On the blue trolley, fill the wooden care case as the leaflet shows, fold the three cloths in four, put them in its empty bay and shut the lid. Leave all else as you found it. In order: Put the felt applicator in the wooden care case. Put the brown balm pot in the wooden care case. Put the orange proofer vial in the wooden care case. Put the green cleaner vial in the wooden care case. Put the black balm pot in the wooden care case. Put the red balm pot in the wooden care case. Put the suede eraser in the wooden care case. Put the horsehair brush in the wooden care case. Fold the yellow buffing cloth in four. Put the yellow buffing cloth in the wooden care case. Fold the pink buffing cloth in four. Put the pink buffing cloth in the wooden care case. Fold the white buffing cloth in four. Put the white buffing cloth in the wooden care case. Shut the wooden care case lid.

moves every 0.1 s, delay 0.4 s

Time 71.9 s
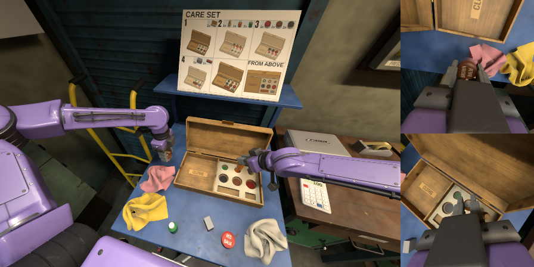C544 R544622337466574558586500551017e614541252 L462624342500600499476500403044e396543297

R500503501
R499507502
R499511503
R498514503
R499514502
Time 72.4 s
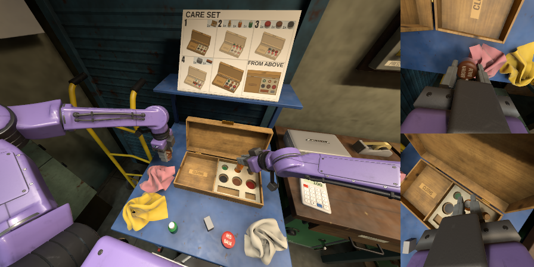C544 R544622337466574558586500551017e614541252 L462624342500600499476500403044e396543297

R500512501
R501509500
R500507500
R500505500
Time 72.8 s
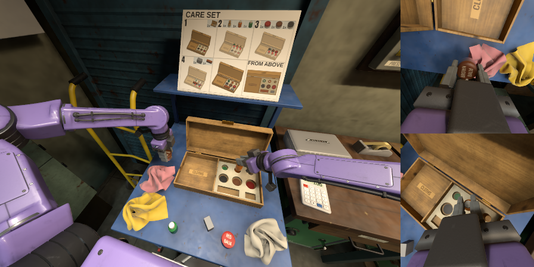C544 R544626338466574558586500551017e614544254 L462624342500600499476500403044e396543297

hold
hold
R500500499
hold
